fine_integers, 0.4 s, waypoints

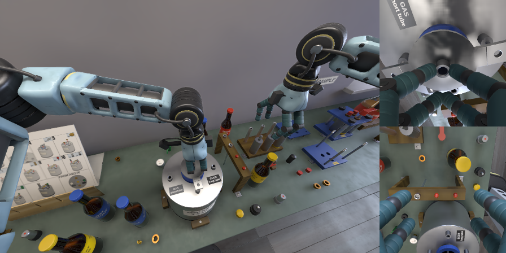R 435 -259 1073, 0 0 -100, -97 -26 0, 67, tips 19 -42 131, 19 42 131, -19 41 131, -19 -42 131. L 354 -28 981, 0 -15 -99, 100 0 0, 10, tips 18 13 130, 19 -13 130, -19 -5 130, -19 5 130. Base. Head 0 45. Camera 135 -1 1368, 70 0 -71, 0 -100 0
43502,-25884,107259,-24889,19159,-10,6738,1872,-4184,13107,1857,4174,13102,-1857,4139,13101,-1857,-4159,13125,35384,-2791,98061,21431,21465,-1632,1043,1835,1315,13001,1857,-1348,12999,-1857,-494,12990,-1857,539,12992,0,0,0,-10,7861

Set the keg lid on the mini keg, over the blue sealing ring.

43485,-25925,107258,-24886,19153,-37,6766,1872,-4251,13107,1857,4209,13102,-1857,4173,13101,-1857,-4140,13125,35403,-2689,96790,21335,21555,-1596,0,1836,-98,12396,1857,1003,11826,-1857,1661,11676,-1857,-1624,11682,-20,-11,2,-12,7860
